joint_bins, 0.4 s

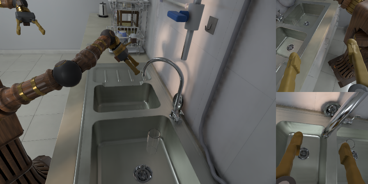R joints 124 45 64 68 71 84 72, 624 -487 408, 41 -55 -73, -80 -60 0, 80. L joints 152 28 42 87 18 -76 104, 398 51 526, -29 -80 -53, -96 27 12, 100. Torso joints 295. Camera -39 -919 799, 70 43 -57, 56 -83 7

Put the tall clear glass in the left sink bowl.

137 180 130 175 121 132 120 234 128 128 128 128 128 128 128 255 129
